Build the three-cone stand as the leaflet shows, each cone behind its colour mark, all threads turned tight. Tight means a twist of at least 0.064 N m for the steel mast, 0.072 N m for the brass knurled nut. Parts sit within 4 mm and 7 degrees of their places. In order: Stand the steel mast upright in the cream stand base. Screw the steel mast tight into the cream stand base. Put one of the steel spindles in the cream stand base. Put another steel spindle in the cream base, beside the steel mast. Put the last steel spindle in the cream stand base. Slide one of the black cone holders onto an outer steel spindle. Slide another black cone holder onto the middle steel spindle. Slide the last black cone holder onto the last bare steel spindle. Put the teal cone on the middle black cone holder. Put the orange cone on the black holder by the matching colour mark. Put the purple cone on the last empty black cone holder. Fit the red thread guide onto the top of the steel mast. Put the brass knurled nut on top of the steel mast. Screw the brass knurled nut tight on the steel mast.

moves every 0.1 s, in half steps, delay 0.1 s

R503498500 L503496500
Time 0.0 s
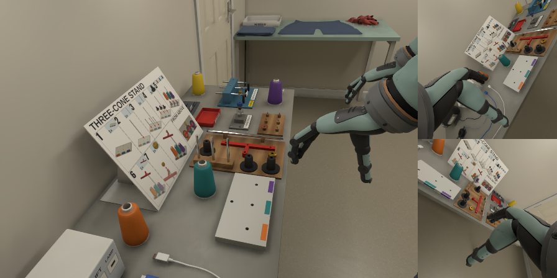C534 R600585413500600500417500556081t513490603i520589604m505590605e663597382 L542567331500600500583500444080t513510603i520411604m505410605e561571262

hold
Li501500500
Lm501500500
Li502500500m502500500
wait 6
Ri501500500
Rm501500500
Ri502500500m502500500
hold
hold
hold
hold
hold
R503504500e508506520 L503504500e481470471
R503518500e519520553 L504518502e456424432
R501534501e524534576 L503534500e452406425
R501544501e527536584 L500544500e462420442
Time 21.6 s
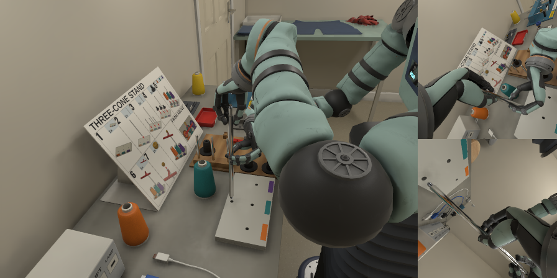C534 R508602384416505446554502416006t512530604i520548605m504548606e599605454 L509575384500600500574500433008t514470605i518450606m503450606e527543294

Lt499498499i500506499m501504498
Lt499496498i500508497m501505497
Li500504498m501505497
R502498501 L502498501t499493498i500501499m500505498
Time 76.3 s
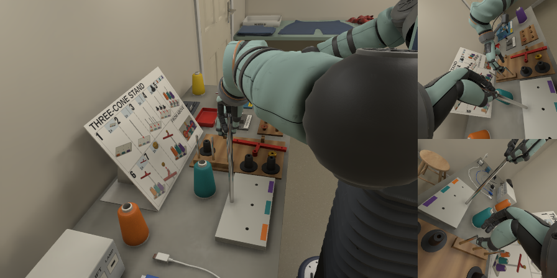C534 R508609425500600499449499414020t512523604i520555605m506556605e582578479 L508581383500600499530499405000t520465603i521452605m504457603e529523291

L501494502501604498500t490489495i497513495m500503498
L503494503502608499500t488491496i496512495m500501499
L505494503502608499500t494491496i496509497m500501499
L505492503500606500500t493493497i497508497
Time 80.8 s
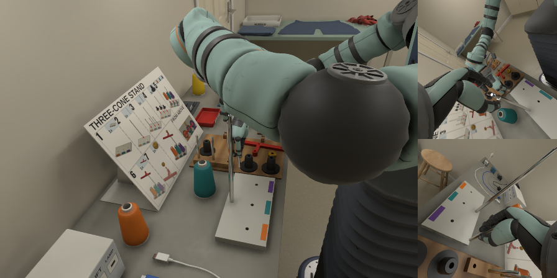C534 R516619409500600501449500414001t513533604i520546605m505547605e584586473 L507568384500600500466500406032t513483605i520438606m505438605e526527297

R535488402 L512472444500466500500
R526494398 L515484424500464500500
R511502398e476510428 L515502412500462500500
R494510404e475508418 L516526407500464500500
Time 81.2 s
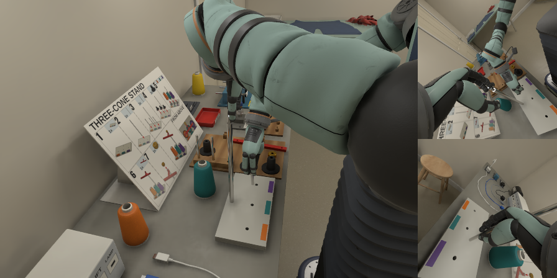C534 R522618387500600501449500414001t513533604i520546605m505547605e580588464 L509563370500600500491500400032t513483605i520438606m505438605e534522283

R480516408 L516544409500468500500
R473520416 L516558414499470498500
R475516430 L514566421499472498500
R484510446t500501500i499498499m500498499 L514572423498474501500
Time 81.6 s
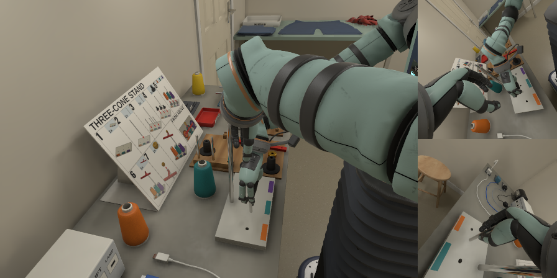C534 R518622367501600501449501414001t513533604i520546605m505547605e574588446 L512575350500600501516501401032t513483605i520438606m505438605e550521266

R492504467 L515570424498474501500
R498500488 L515564424500476500500
L514554429500480500500
L512538444498484501500
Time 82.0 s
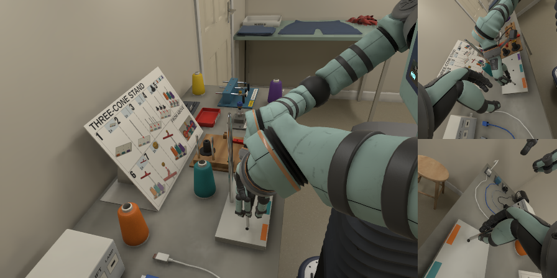C534 R516623360500600500449501414001t513532604i520545605m505546605e572586438 L515590333500600501535501406032t513483605i520438606m505438605e563520258

L509522462498488499500
R501496502 L506506484
hold
hold
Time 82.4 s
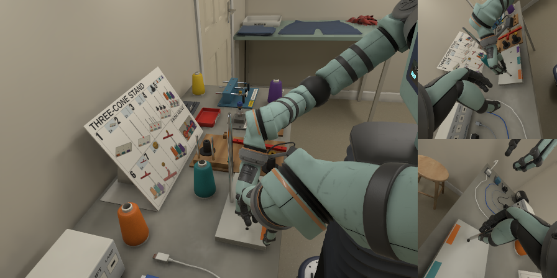C534 R516623361500600500449500414001t513532604i520545605m505546605e572586438 L516595325500600500541500409032t513483605i520438606m505438605e568518256

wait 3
R503496503 L503496503
hold
L503496503
R502496501t499503499
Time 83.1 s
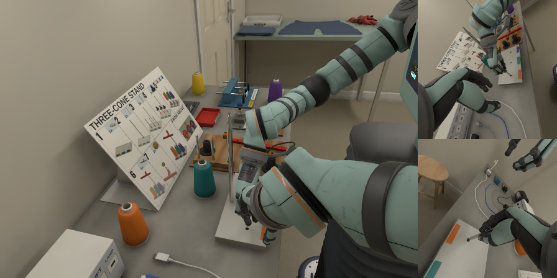C534 R516623361500600500449500414001t513532604i520545605m505546605e572586438 L516595326501600500541500409032t513483605i520438606m505438605e568518256

hold
hold
R502504501
R501514504
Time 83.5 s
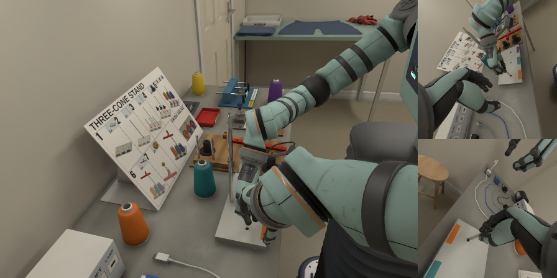C534 R516623361500600500449500414001t512532604i520545605m505546605e572586438 L516595326501600500541500409032t513483605i520438606m505438605e568518256

R501514504
R502508501
R502504501
R502502501
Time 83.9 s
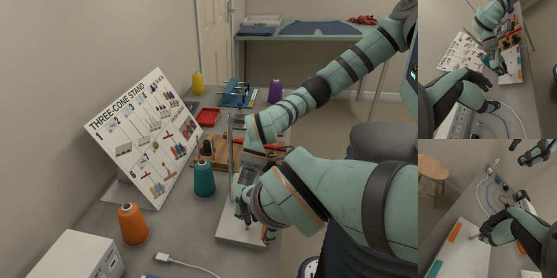C534 R516626361500600500449500414001t512532604i520545605m505546605e573587438 L516595326501600500541500409032t513483605i520438606m505438605e568518256

R502500501
hold
hold
R504502501499500504500
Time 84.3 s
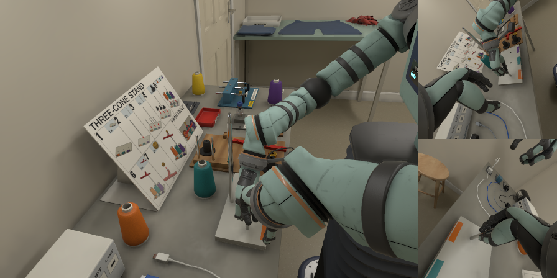C534 R515627361500600500449500414001t512532604i520545605m505546605e573587437 L516595326501600500541500409032t513483605i520438606m505438605e568518256

R507508502500500508500
R507510502500500506500
R506508500
R504504501
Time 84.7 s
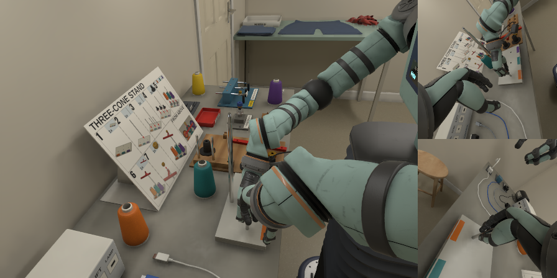C534 R516629361496600500449498414001t512532604i520545605m505546605e575589438 L516595326501600500541500409032t513483605i520438606m505438605e568518256

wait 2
Rt500502499i500499500
Rt500501500i500500501m500499500
Rt500499500i500501500m500501500
Rt500499500i500501500m500502500
Rt500498500i500502499m500503500
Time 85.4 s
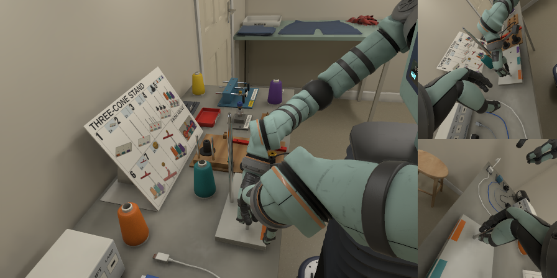C534 R516630361496600500449498414002t512532604i520546606m505546605e575589438 L516595326501600500541500409032t513483605i520438606m505438605e568518256

Rt500497500i500503500m500503500
R502496501t500494500i500506500m500506500
Rt500493500i500508500m500507500
Rt501494500i500506500
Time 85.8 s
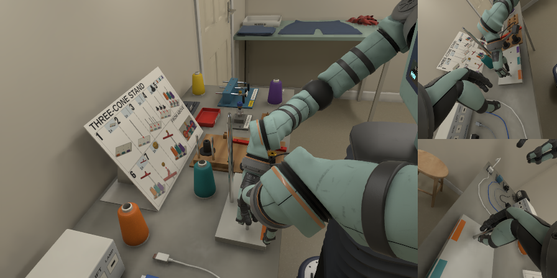C534 R516630361496600500449498414008t512529604i520549605m505550605e575589438 L516595326501600500541500409032t513483605i520438606m505438605e568518256

hold
hold
Ri500501500
R502492501
